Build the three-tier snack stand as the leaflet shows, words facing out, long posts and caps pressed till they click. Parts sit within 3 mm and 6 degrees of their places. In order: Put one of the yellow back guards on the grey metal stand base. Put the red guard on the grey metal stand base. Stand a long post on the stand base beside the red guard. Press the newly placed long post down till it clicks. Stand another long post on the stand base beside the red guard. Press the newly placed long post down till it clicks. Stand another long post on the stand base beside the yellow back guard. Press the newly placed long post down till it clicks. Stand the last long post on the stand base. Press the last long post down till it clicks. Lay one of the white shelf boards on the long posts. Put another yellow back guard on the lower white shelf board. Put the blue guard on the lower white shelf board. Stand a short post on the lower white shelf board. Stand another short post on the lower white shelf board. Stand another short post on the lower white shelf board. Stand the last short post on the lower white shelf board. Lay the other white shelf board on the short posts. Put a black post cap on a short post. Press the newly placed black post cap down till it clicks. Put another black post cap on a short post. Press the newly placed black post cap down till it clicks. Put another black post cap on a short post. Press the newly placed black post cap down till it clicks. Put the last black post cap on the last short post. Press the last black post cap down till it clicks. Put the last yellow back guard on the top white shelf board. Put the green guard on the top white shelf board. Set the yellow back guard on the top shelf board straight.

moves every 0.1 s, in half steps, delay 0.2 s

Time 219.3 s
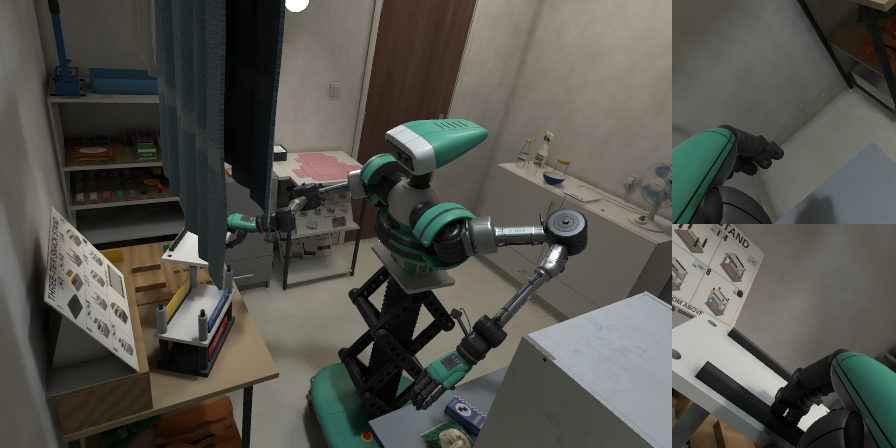C528 R433683534447585503416447504019t515530624i523563625m506564625r490543556l478542550e492672612 L589714441505600502593494536096t515512623i521394624m504394625r487393622l472396602e661613489

R526486387499508502500e527474376
R525490393500508500500e533466382
R521494405500508500500e534452393
R516506427e529456423
R510518451e522470450
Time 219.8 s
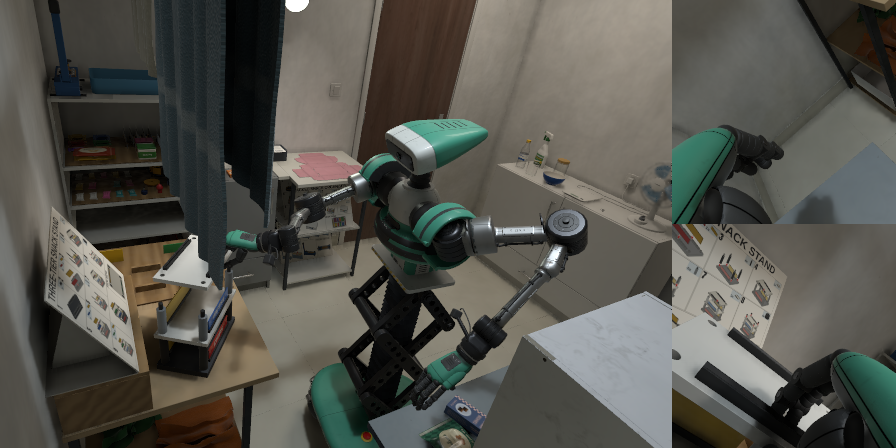C528 R438681508448585507415448509019t515530624i523563625m506564625r490543556l478542550e497667587 L589714441505600502593494536096t515512623i521394624m504394625r487393622l472396602e661613489

R503532477499500502500e512486477
R498532495e502492492
R499520502t502527489m499485492
hold
hold
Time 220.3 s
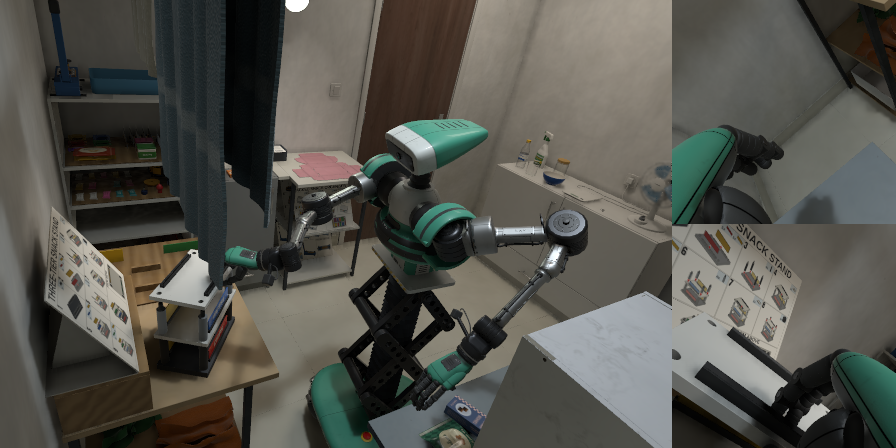C528 R441687497448585509416447511019t515530624i523563625m506564625r490543556l478542550e502660575 L589714441505600502593494536096t515512623i521394624m504394625r487393622l472396602e661613489

hold
hold
R502500501500494500500
R501502503500490500500e485498519
R501502503e487496516
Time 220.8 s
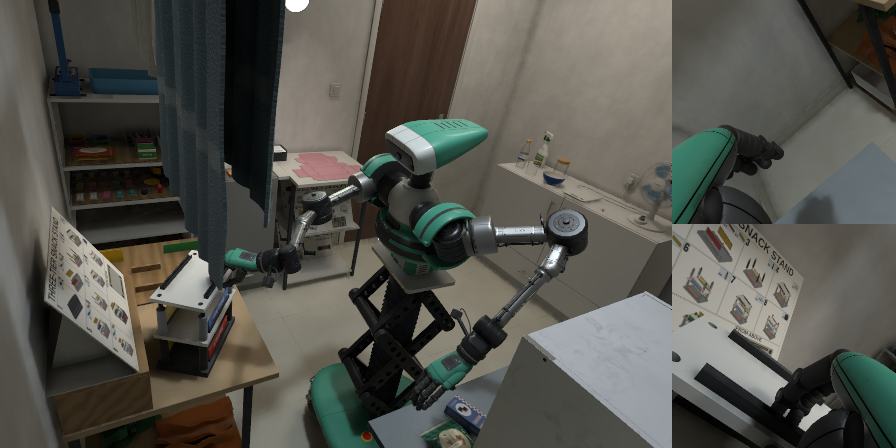C528 R441688497448585508416448511019t515530624i523563625m505564625r490543556l478542550e502660575 L589714441505600502593494536096t515512623i521394624m504394625r487393622l472396602e661613489

Re494496506
hold
hold
R502498501
hold
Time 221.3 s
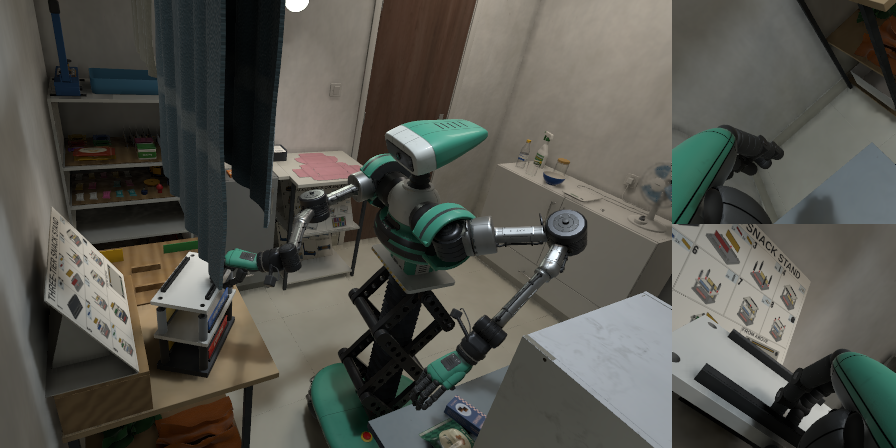C528 R441688497448585506415448508019t514530624i523563625m505564625r490543556l478542550e500659578 L589714441505600502593494536096t515512623i521394624m504394625r487393622l472396602e661613489

R502498501
hold
R503502499e498490499
R503506499e498488499
R502508501e498492499
R502510501
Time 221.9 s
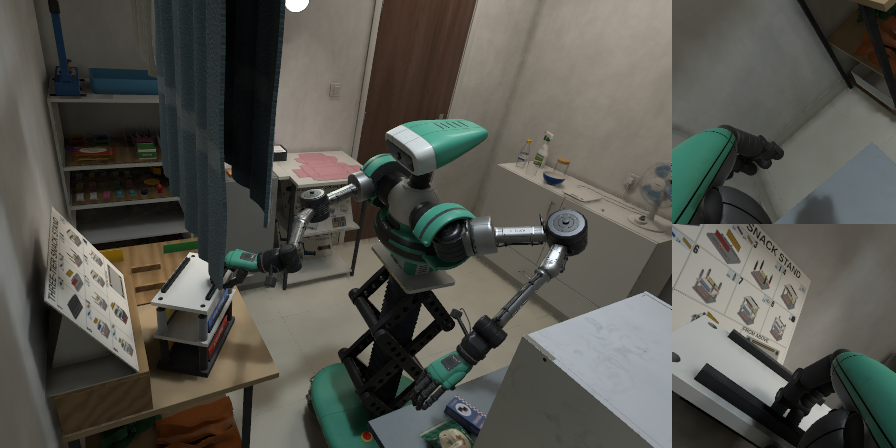C528 R441689497448585506415448508019t514530624i523563625m505564625r490543556l478542550e500659578 L589714441505600502593494536096t515512623i521394624m504394625r487393622l472396602e661613489

R500508500
R500502500
hold
hold
hold
hold
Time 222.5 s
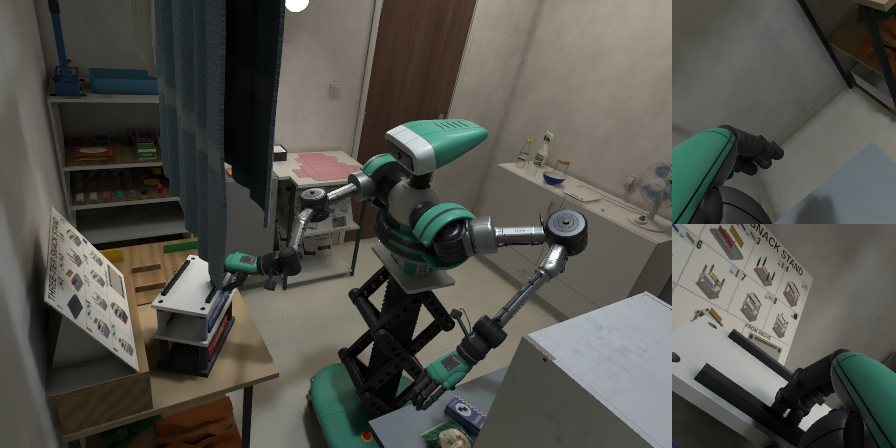C528 R441691497448585506415448508019t514530624i523563625m505564625r490543556l478542550e500658577 L589714441505600502593494536096t515512623i521394624m504394625r487393622l472396602e661613489

R502496501
hold
Rt502527490
R502498501
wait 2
R500504500
R500512500
R502516501
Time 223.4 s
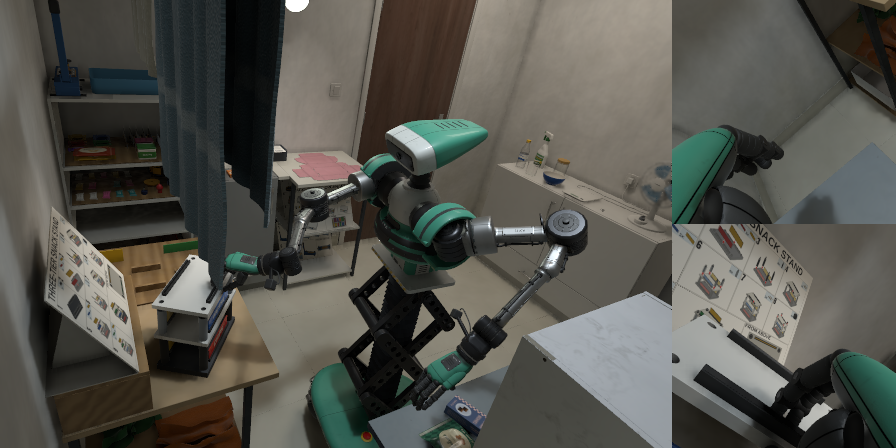C528 R441691497448585506415448508019t514530624i523563625m505564625r490543556l478542550e500658578 L589714441505600502593494536096t515512623i521394624m504394625r487393622l472396602e661613489

R502514501
R502508501
hold
hold
R500500500500500500500t502524492i499489496m500488494
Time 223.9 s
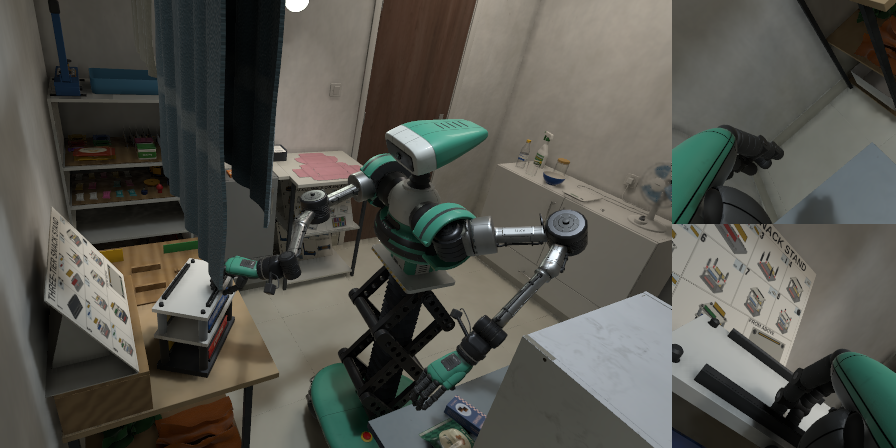C528 R441695497448585506415448508019t514530624i523563625m505564625r490543556l478542550e501660577 L589714441505600502593494536096t515512623i521394624m504394625r487393622l472396602e661613489

Rt500510498i500495499m500495498
Rt500499500i500501500m500500501
Rt500499500m500501500
Rt500499500i500501500m500501500
Rt500498500i500502500m500502499
Rt500495500i500504500m500504500
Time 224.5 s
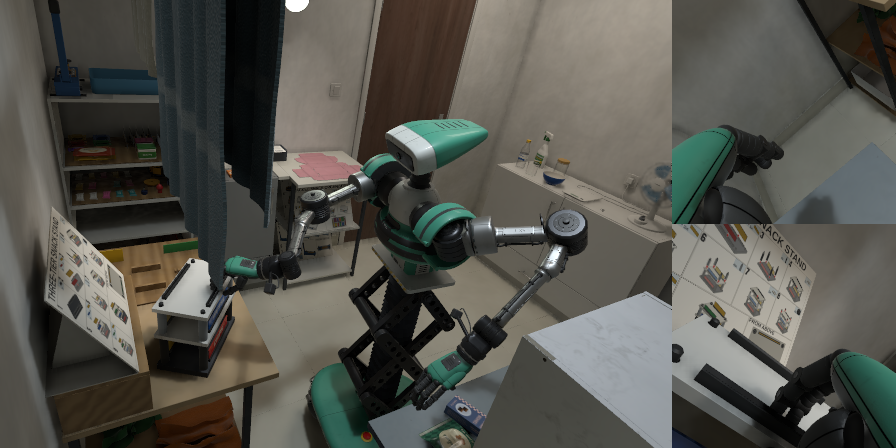C528 R441695497448585506415448508023t514527624i523566625m505566625r490543556l478542550e501660577 L589714441505600502593494536096t515512623i521394624m504394625r487393622l472396602e661613489

Rt501493500i500506500m500507500r500499502l500499501
Rt501496500m501505500r500498506l501498505
R500500500m501502500r500499504l501497505
Rr500499506l501499505
R500484500r500499505l500500503
R499464502r500498503l500500503
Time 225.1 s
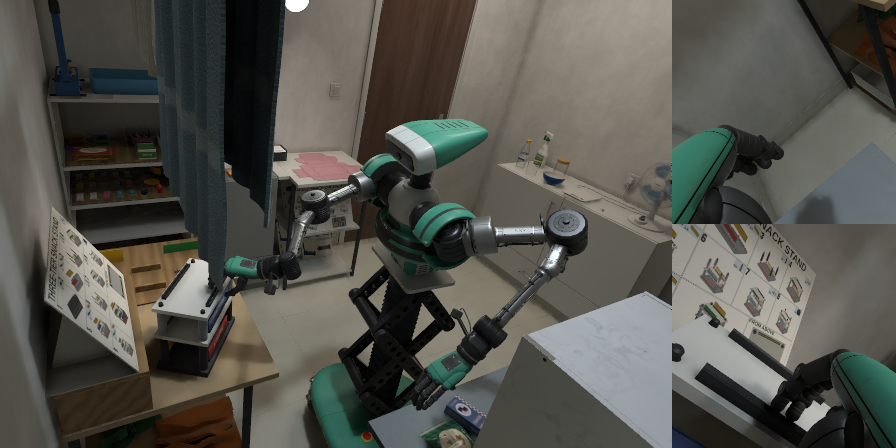C528 R441695497448585506415448508036t515521624i523572625m506572625r490541560l478540555e501660577 L589714441505600502593494536096t515512623i521394624m504394625r487393622l472396602e661613489

R502448510r500500502
R502442522r500500501e477468526
R503440542l501500501e465458545
R503442558e462462559
R505452559e468476560
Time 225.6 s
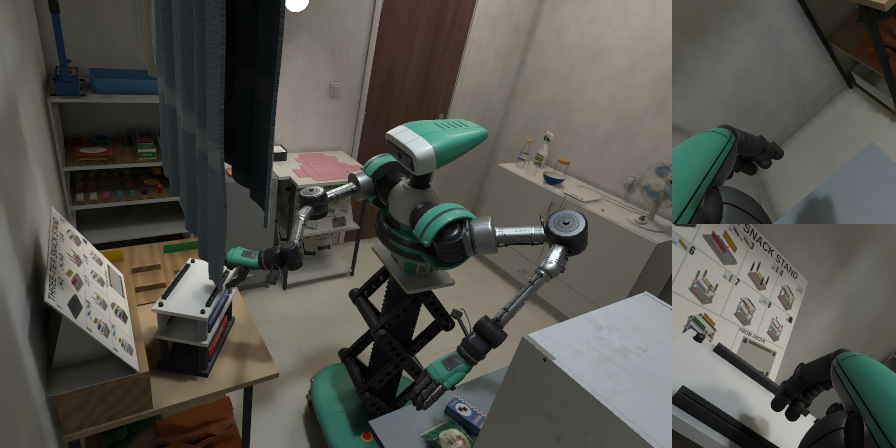C528 R442684500448585506415448508036t515521624i523572625m506572625r490540566l478539559e496654582 L589714441505600502593494536096t515512623i521394624m504394625r487393622l472396602e661613489

R503462549e477484547
R503478529
hold
R502498501
R500500500
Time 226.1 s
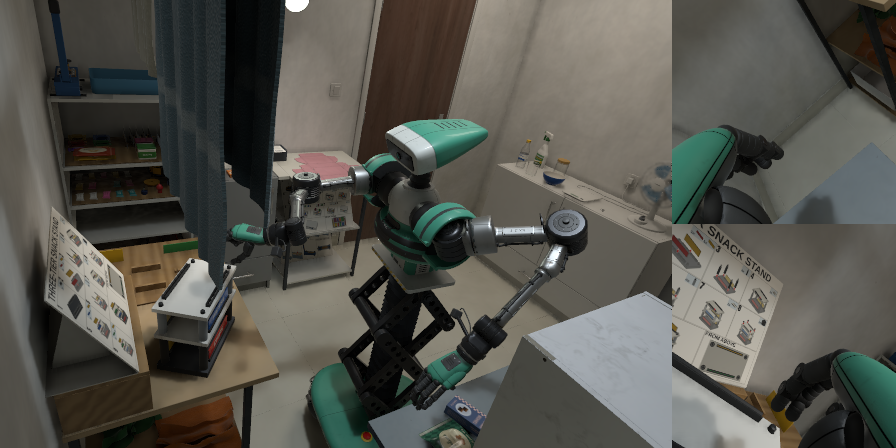C528 R442675511448585506415448508036t515521624i523572625m506572625r490540566l479539559e491650592 L589714442505600502593494536096t515512623i521394624m504394625r487393622l472396602e661613489

hold
hold
hold
R498502499
hold
R500500500
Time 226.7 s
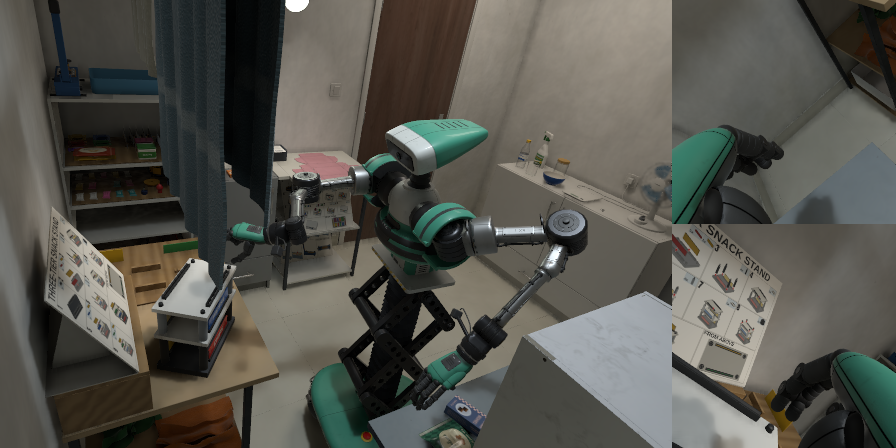C528 R442675511448585506415448508036t515521624i523572625m506572625r490540566l479539559e491650593 L589714442505600502593494536096t515512623i521394624m504394625r487393622l472396602e661613489

hold
hold
B500499502
B503494508
B507486519
B511477532
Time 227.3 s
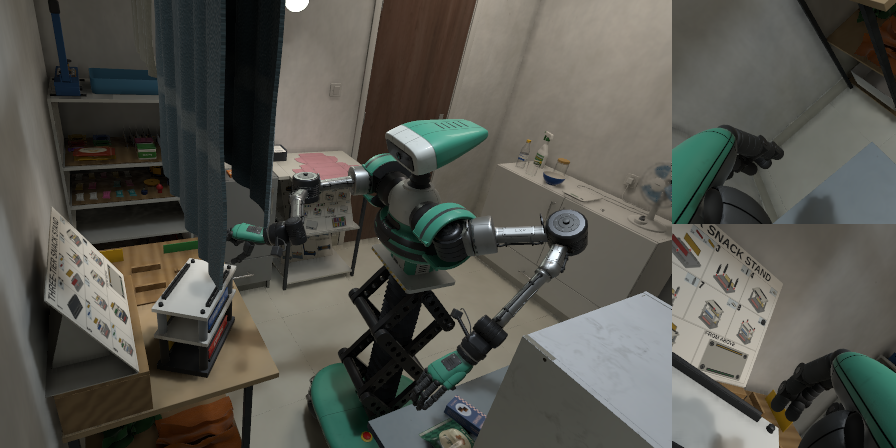C528 R443675510448585506415448507036t515521624i523572625m506572625r490540566l479539559e490650592 L590715442505600503593494537096t515512623i521394624m504394625r487393622l472396602e661613490

B515469543
B519461554
B523455563
B526450571
B529446576
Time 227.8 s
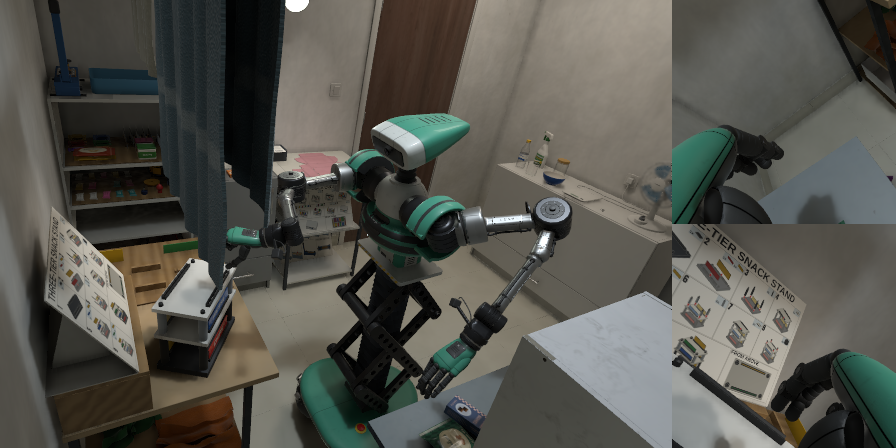C528 R440675502448585499415448495036t515521624i523572625m506572625r490540566l479539559e478650590 L595714454505600503587494549096t515512623i521394624m504394625r487393622l472396602e660613508

B530443580
B531441583
B532441583
B531442582
B529445578
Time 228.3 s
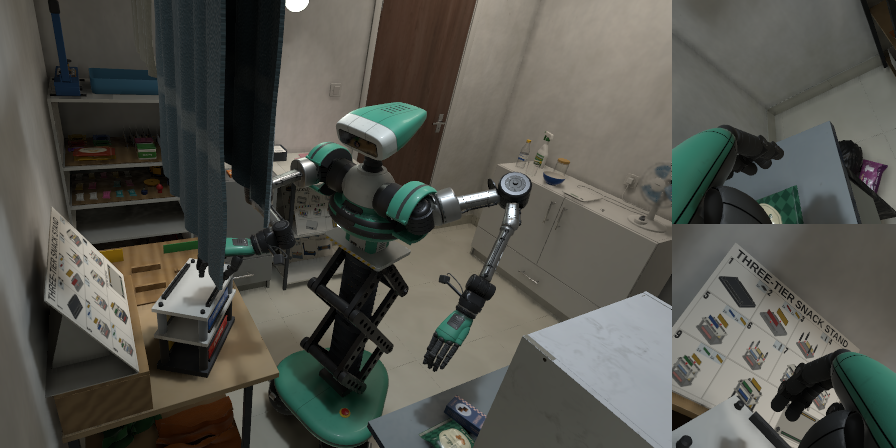C528 R438675484450585484420448472036t515521624i523572625m506572625r490540566l479539559e451650579 L600714481504600504570494571096t515512623i521394624m504394625r487393622l472396602e649613549

B527449573
B524454565
B521459557
B517466547
B513474536
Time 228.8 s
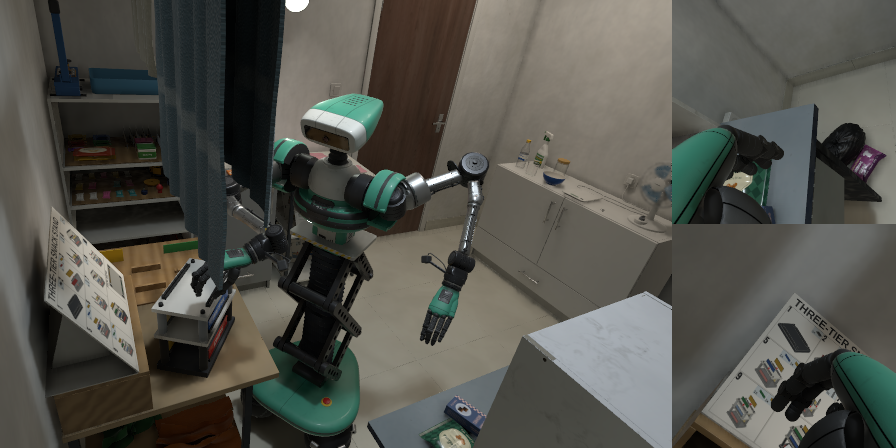C528 R441675465457585471430448451036t515521624i523572625m506572625r490540566l479539559e426650559 L598714507503600505548494588096t515512623i521394624m504394625r487393622l472396602e623613590

B507483524
B503491512
hold
hold
hold
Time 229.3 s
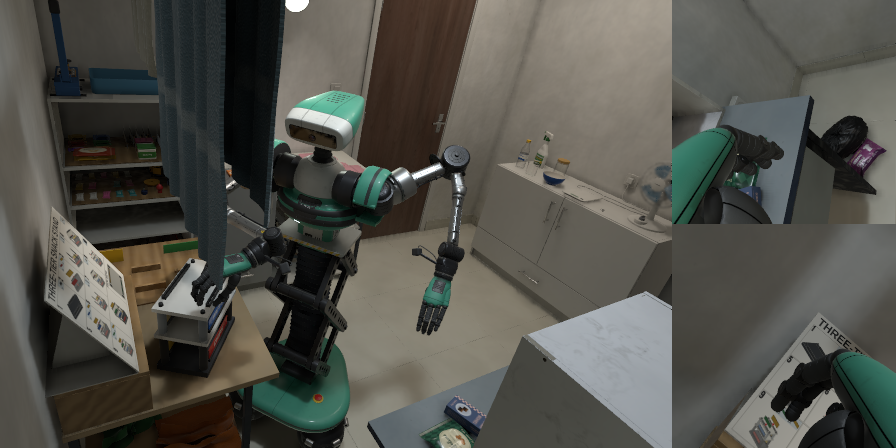C528 R443675461459585468434448446036t515521624i523572625m506572625r490540566l479539559e421650553 L596714515502600505541494591096t515512623i521394624m504394625r487393622l472396602e615613599

hold
hold
hold
hold
hold
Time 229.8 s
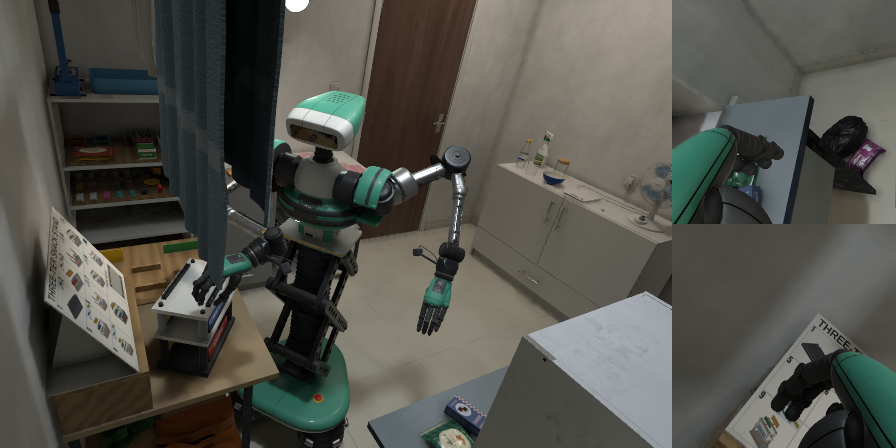C528 R443675461459585468434448446036t515521624i523572625m506572625r490540566l479539559e421650553 L596714514502600505541494591096t515512623i521394624m504394625r487393622l472396602e615613599

R480502521501500498500t500501500i500499500
R457504543503502495500t501506499i500497499m500497499r500500499l500500499
R434506565504502493500t500502500i500499500m500499500r500500501l500500501
R425508578506502494500t500499500i500501500l500500501e416506560
R420508582506502494500t500497501e416504569
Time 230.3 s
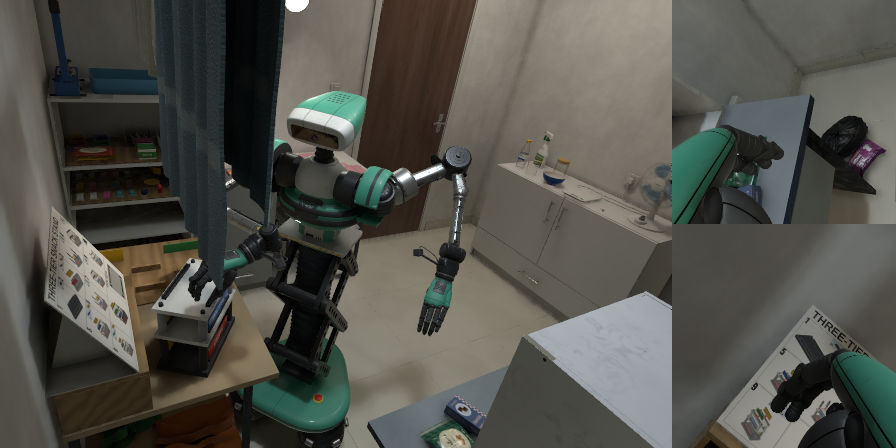C528 R437676468461587469433450445030t515525624i523570625m506570625r490540566l479539559e412652558 L597714514502600505541494591096t515512623i521394624m504394625r487393622l472396602e615613599

R422510583506502494500e421506576
R422512583506502492500r500500499e427506583
R420512582506502492500e433502589
R420512582506502494500e439498594
R420514582506502494500e448500599
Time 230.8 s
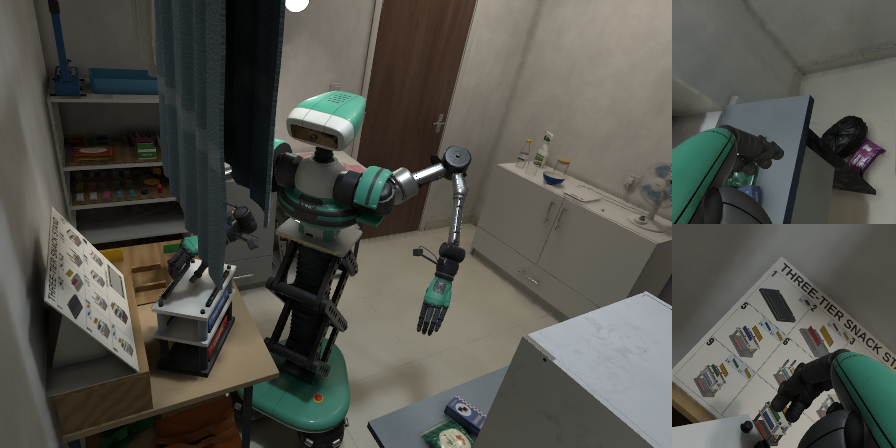C528 R416678489466590473429457444034t515522625i523572625m506571625r490540566l479539560e391653578 L597714514502600505541494591096t515512623i521394624m504394625r487393622l472396602e615613599

R420514582506502492500e453494606
R421516581506502492500
R423518581506502492500
R423516581506504492500
R421520581506504492500
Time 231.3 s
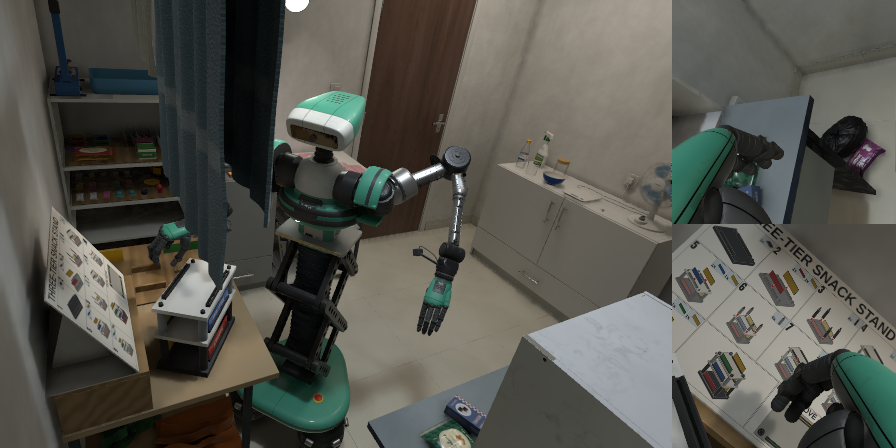C528 R398682508470593477426463443034t515522625i523572625m506571625r490540566l479539560e381652600 L597714514502600505541494591096t515512623i521394624m504394625r487393622l472396602e615614599

R422522579506502494500
R424524580506502492500
R424524580506502492500
R424526580505502491500
R424528580505502491500
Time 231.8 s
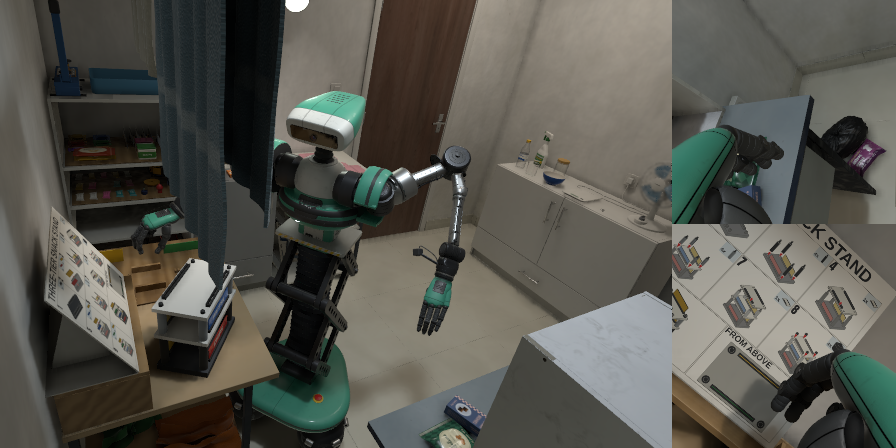C528 R379688528476596483423471443034t515522625i523572625m506571625r490540566l479539560e379648629 L597714514502600505541494591096t515512623i521394624m504394625r487393622l472396602e615614599

R422530579505502491500
R422532579507502490500
R425536578507502490500e531480557
R426538576506504489500e528486549
R426540576505504491500
